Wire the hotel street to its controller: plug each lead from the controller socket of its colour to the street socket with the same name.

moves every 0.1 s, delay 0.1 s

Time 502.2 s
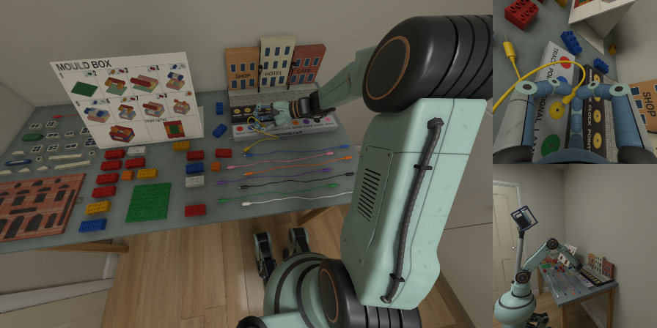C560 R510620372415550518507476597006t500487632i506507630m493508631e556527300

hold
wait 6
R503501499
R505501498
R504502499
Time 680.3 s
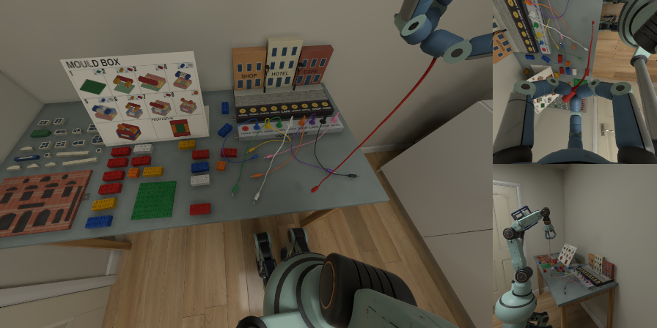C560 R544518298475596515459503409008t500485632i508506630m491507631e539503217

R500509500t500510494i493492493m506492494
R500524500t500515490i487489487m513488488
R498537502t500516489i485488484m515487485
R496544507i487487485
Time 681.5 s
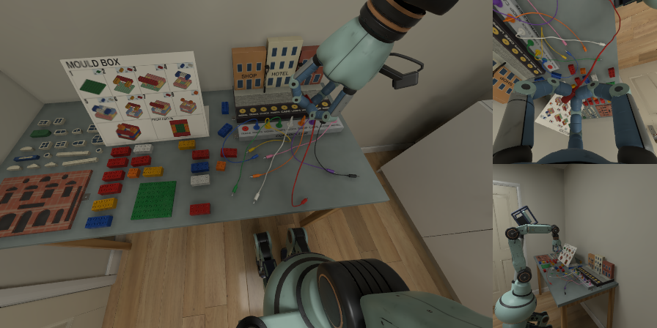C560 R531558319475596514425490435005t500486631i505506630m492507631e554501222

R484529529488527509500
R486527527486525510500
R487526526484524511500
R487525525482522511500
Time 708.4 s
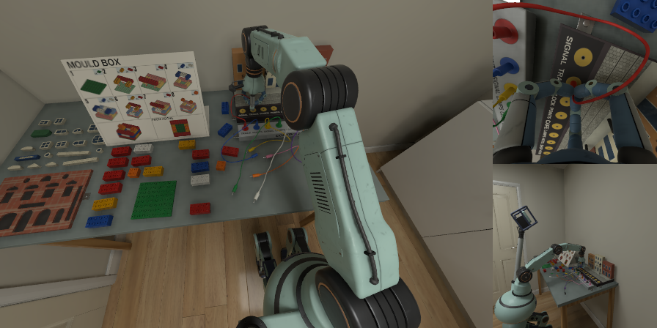C560 R508623397500600501509499600002t500490631i506504631m491506631e533548314

R501506500t500508498i491494495m511493495
R501500500
R501499500t500508496i490494493m512492493
Rt500509494i489493490m512491490
Rt500510493i488493489m513491489
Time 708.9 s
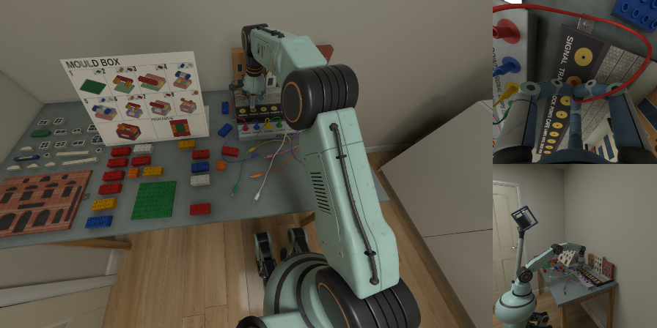C560 R509622396500600500509500600001t500490633i505503633m492506633e533548313

hold
Rm514490489
Rt500505495i493496492m508494492
R501500500t500495498i505503497m497500497
Rt500488500i513507500m489505500
Rt500486501i515508501m487506500
Rt500491501i511506502m490505502
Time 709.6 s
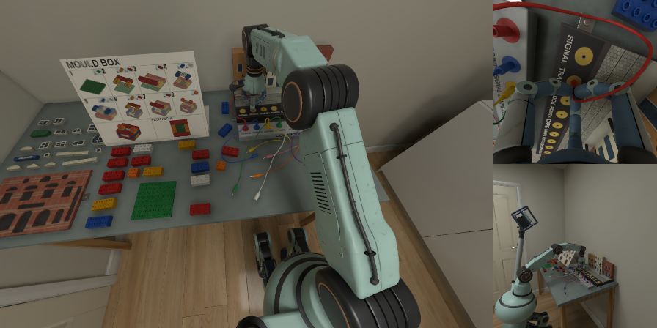C560 R509622396500600500509500600009t500486631i509506630m490507631e533548313

Rm496502501
hold
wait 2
R500499500
R500496500
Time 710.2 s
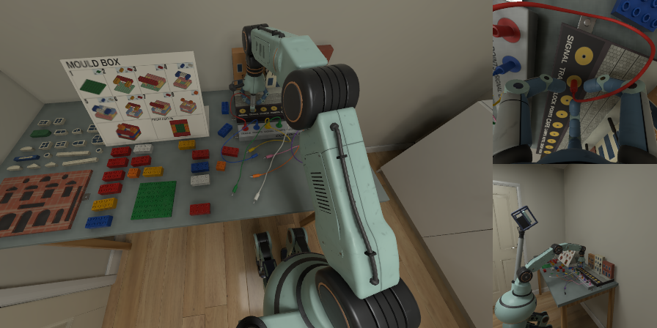C560 R509622396500600500509500600030t500477632i520511632m480511633e533548313

R500492500
R500486500
R500480500
R500474500
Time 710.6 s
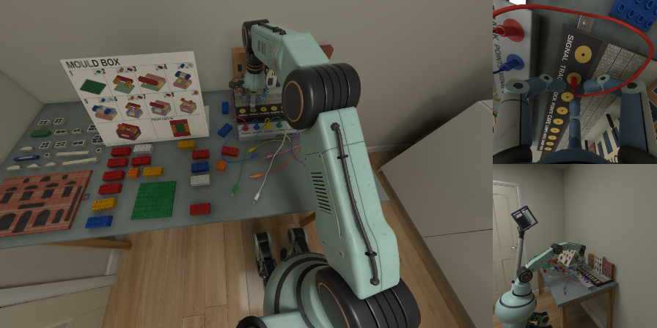C560 R509618396500600500509500600030t500477632i520511632m480511633e533547313

R500472500
R500477500
R500486500
R500493500
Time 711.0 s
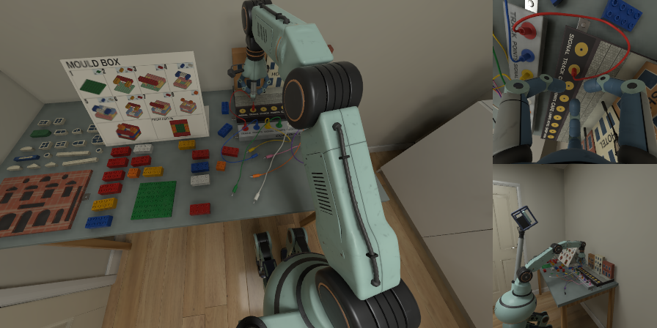C560 R509607396500600500509500600030t500477632i520511632m480511633e533546312

hold
hold
hold
R496500480500507500500t500503499i497499498m503498498
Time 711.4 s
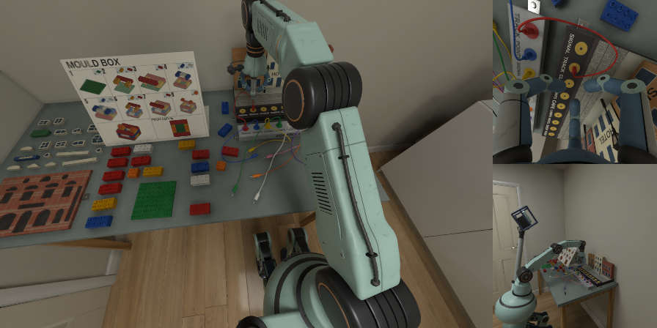C560 R509606396500600500509500600030t500477632i520511632m480511633e533546312

R493500457500516500500t500509496i489494494m511494493
R491498442500523500500t500504499i496497498m505497498
R490499438500528500500t500509496i489493493m511494493
R490501438499533500500t500500501i499500501m501500501
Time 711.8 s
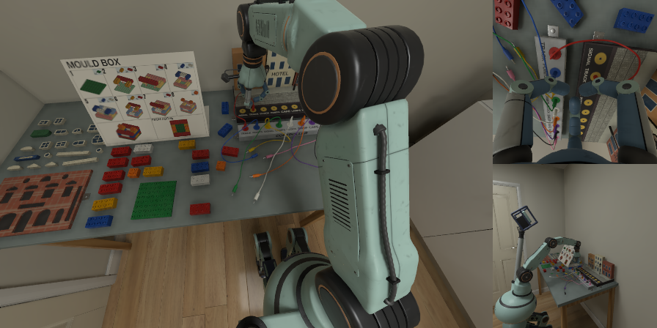C560 R506606378500600501535499594016t500483630i514508629m487507629e534530300

R490501438499536500500t500496503i504503504m495503504
R490500439499538500500
R490500437499540500500
R490500437499540500500
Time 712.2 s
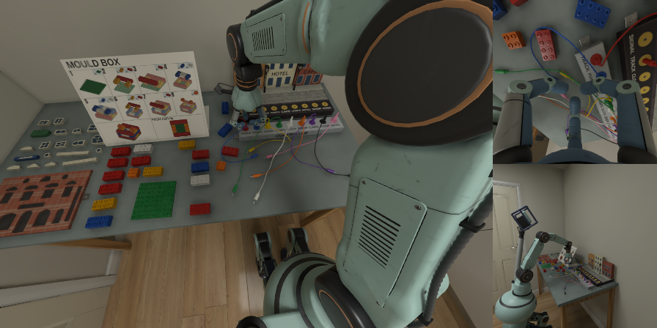C560 R501606351500600501578500562021t500480632i515509632m485509632e538514281

R490501438499539500500
R490502439499538500500
R490506439499536500500
R491516446499530500500
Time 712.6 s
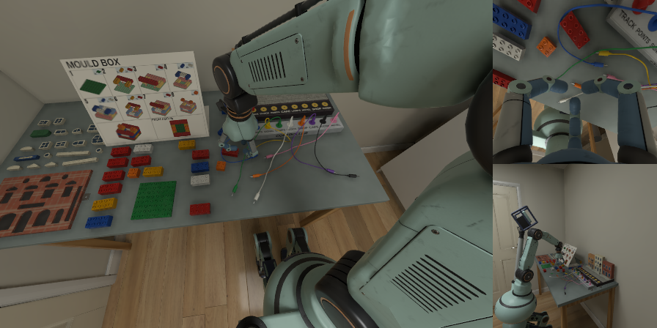C560 R497607325500600501599500510023t500480633i516510632m483510632e544506264

R492527452499525500500
R494530465499517500500
R496527477499509500500
R499520489499504500500
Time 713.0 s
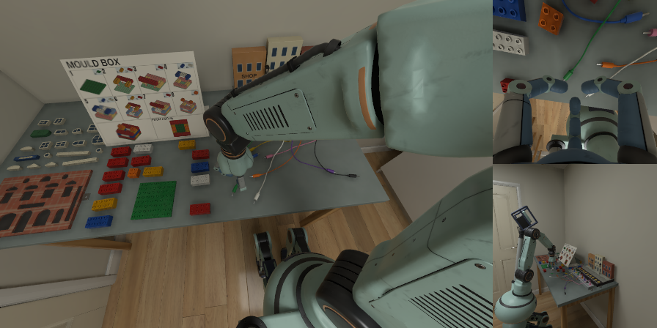C560 R494617306500600501598500479023t500480633i516510632m483510632e547504259

R500513496
R500508500
R500505501
hold
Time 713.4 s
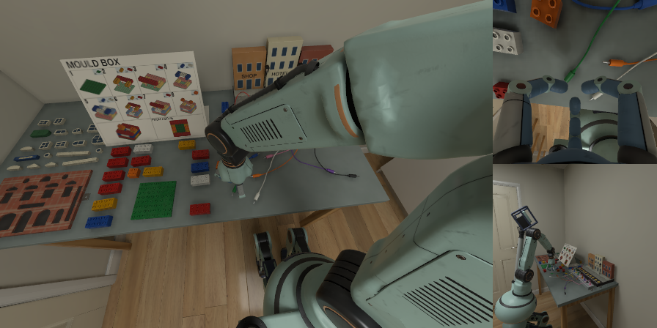C560 R493623304500600500597500477023t500480633i516510632m483510632e544505261

hold
hold
R499508500500503500500
R498516501500507500500
R498519502500508500500
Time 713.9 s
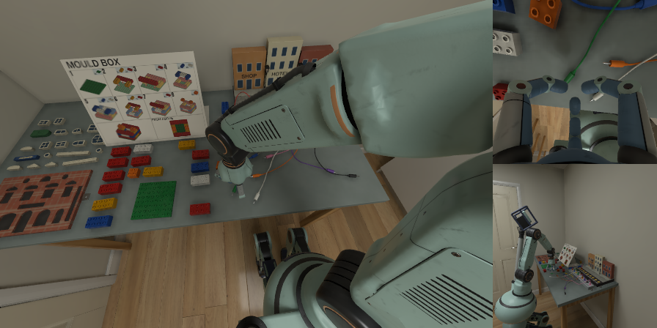C560 R493624305500600500597500475023t500480633i516510632m483510632e543505262

R499518502500507500500
R499517501500505500500
R500516500
R500513500
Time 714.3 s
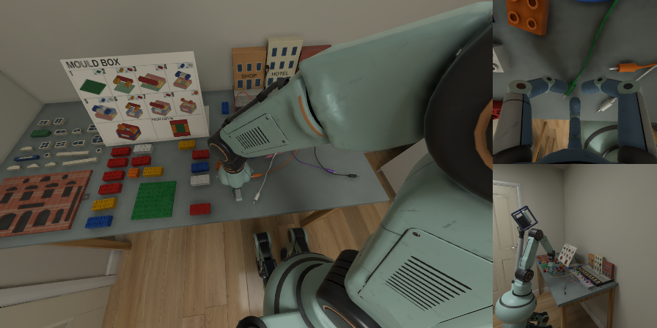C560 R493632305500600500594499465023t500480633i516510632m483510632e539507266

R500509500
R500505500
Ri501500501
Rt500500501m499500501
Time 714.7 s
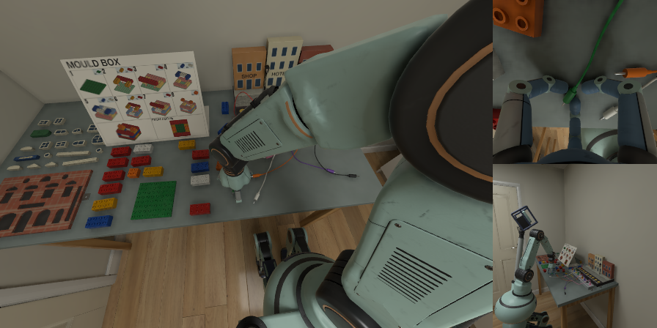C560 R492636305500600500594500465023t500480632i516510632m484510632e537508268

hold
Rt500505501i497498501m503498501
hold
R500502500i496498501m504498501
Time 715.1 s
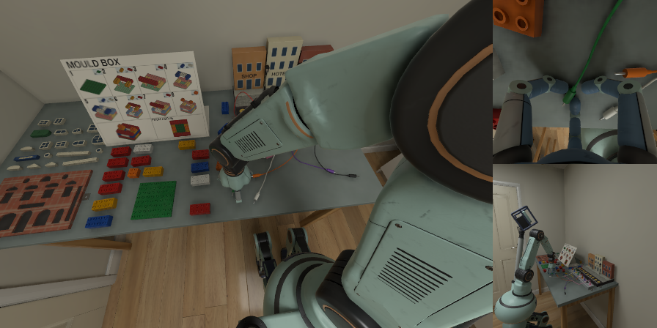C560 R493636305500600500594500465021t500481632i516510632m484510632e537508268

Rt500499500i500499500m501500500
Rt500502499i497498498m503498498
Rt500504498i494496496m506496496
R500501500t500505498i493496496m507495496
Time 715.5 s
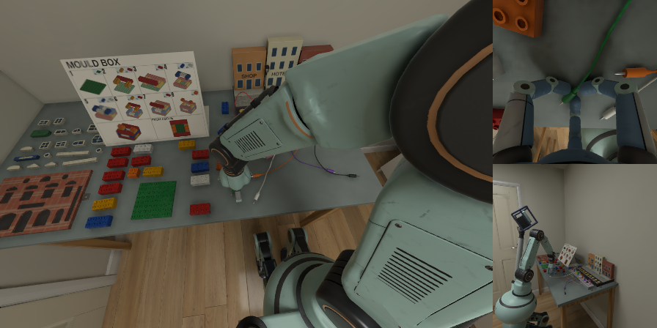C560 R492636305500600500594500465015t500484632i513508632m486508632e537508268

R501497500
R501493499
R500489500t500505497i497497498m504496497
R500487500
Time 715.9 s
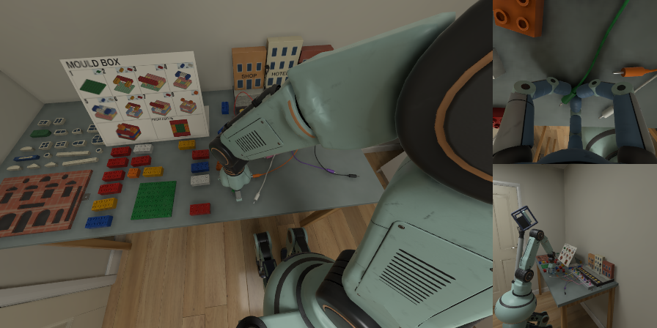C560 R493635305500600500594500465009t500485632i508506630m490507630e538508267

R500485500
R500484500
R500490500
hold
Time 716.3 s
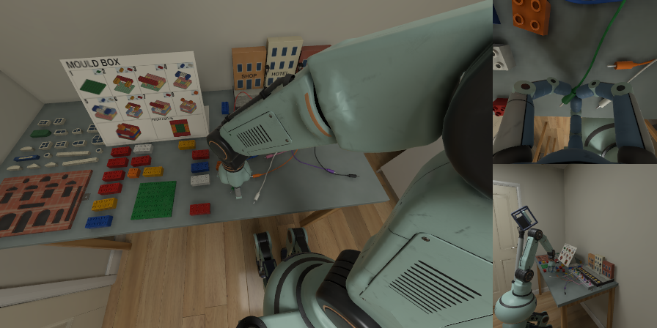C560 R493628305500600500594500465008t500485632i508506630m491507630e541506264

hold
hold
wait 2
R500483500t500507497i496496497m505495496
R500465501500499501500t500511493i490492492m511491491
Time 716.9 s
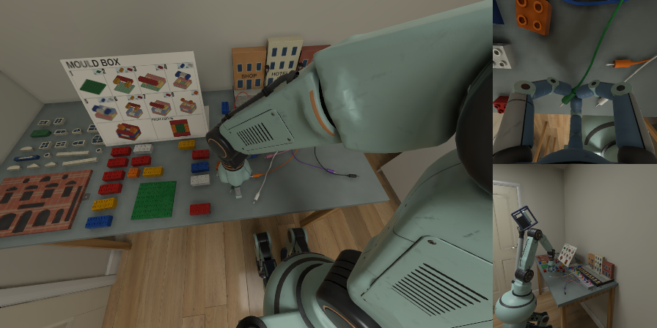C560 R493628305500600500594500465008t500485632i508506630m491507630e541506264

R503451504501494503500t500515489i486489486m516488485
R508447511502488506500i487489487
R518458525503482509500t500516490i487489487m515487486
R526474538504478511500
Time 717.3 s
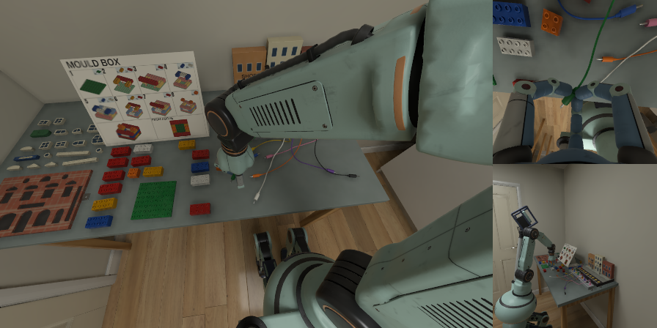C560 R494609307495600501596505473005t500487630i506506629m493508630e551503254

R530487543506476511500t500515491m515487485
R530493544508475512500t500516490i486489485m516487484
R529497541510475512500
R527499539511475511500
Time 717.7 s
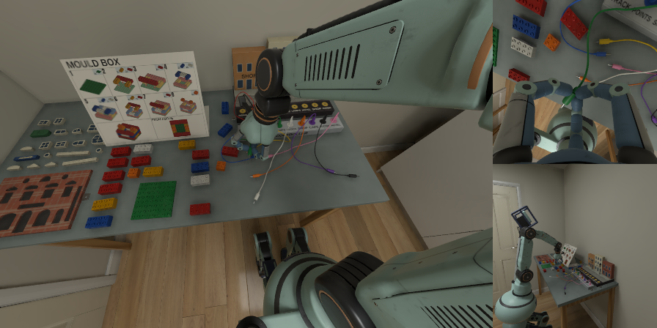C560 R506601325477597505597523508005t500487631i506506630m493508630e553502251

R526499537512475510500
R525499536514476510500
R525498536515477511500
R525498536516477510500
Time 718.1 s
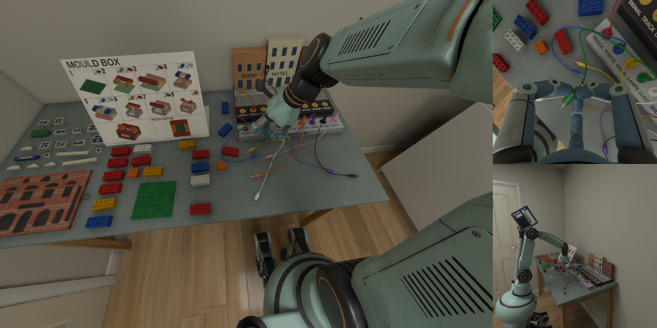C560 R517600341459591510583533546005t500488631i506507630m493508630e551503258

R525499536517478510500
R525499535517478510500
R525499536518479509500
R525499538520480509500
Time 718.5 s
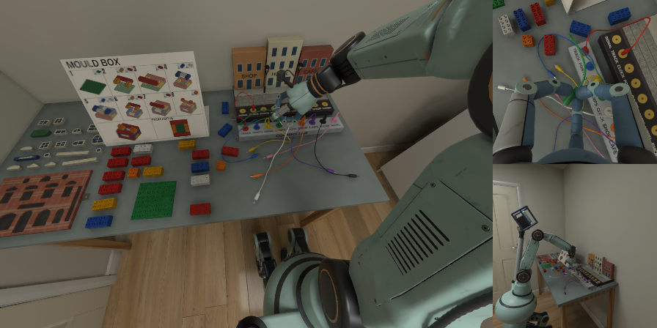C560 R527599357442580513558529577005t500488631i506507630m493508630e554508272

R525499539521482509500
R527499541522483509500
R526499546522483509500
R524501550522485509500
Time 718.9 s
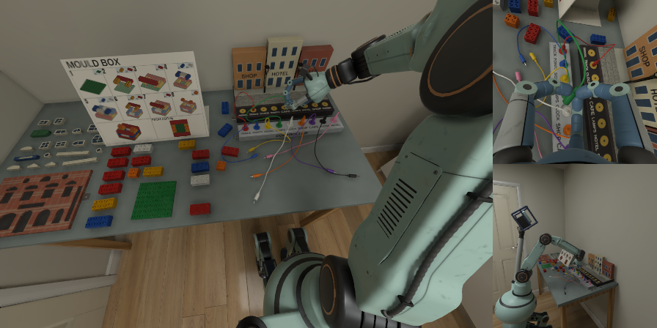C560 R538598374428567517530508595005t500488631i506507630m493508630e562518288

R522505554521487508500
R518512553519489506500
R512529539513494504500
R506544523506498503500
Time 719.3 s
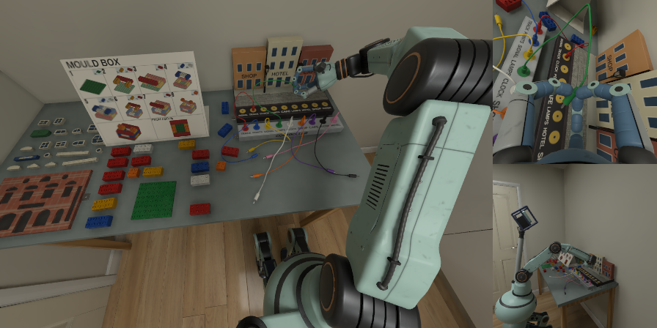C560 R547599396417553519510481598005t500488631i506507630m493508630e572537307

R502544510
R500535503
R500521500
R500512500
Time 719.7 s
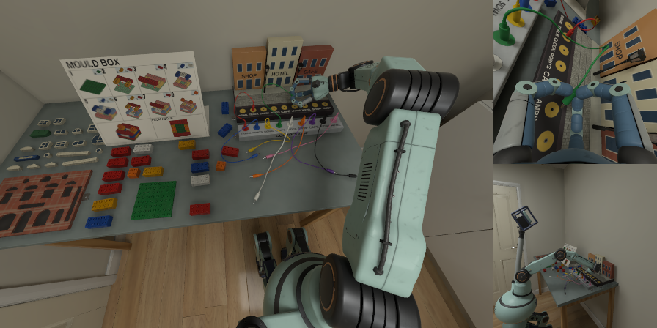C560 R549616402415549519508476597005t500488631i506507630m493508630e575551315

R500506500
R499503500
hold
hold
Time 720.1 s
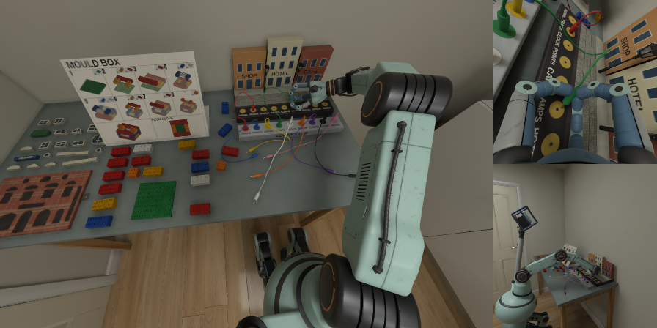C560 R549620402415550520509476597005t500488631i506507630m493508630e576552316

hold
hold
hold
hold
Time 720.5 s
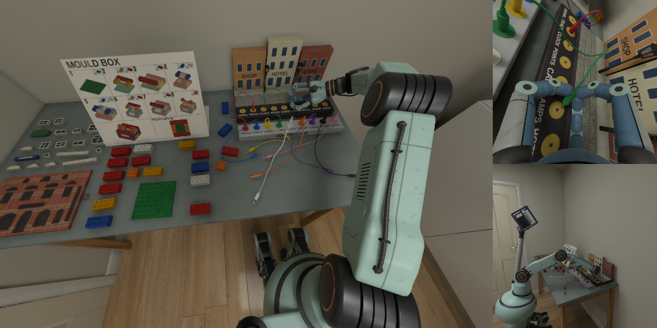C560 R549620402416550520509476597005t500488631i506507630m493508630e576552316

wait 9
R502501498
R503503496
R503503497
R501503500
R500503501
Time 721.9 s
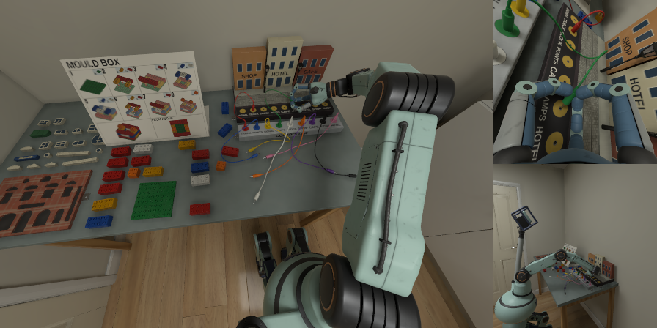C560 R550621401416550520509476597005t500488631i506507630m493508630e576552315

R499503501
R500502500
R501503500
R502502500
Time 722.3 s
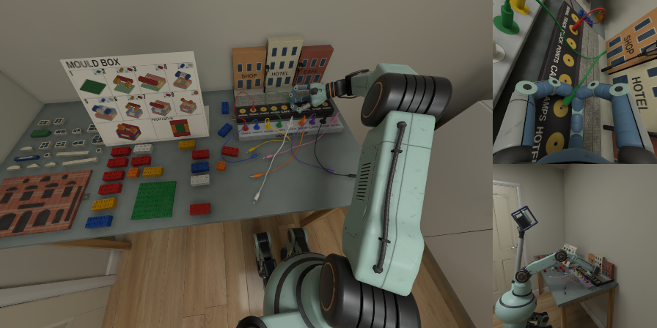C560 R550622402415550520509476597005t500488631i506507630m493508630e576553316

hold
hold
hold
R503501500498501499500t500514491i486489487m514487486
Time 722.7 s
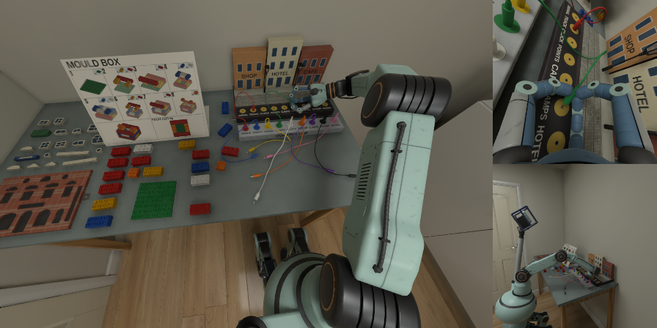C560 R550622402416550520509476597005t500488631i506507630m494509630e576553316

R507501501496502498500t500513492i489490489m512488488
R509501501495503497500t500511494i490491491m510489490
R509502501493504497500m509489491
R509503501493504495500t500511494i491492492m508490491
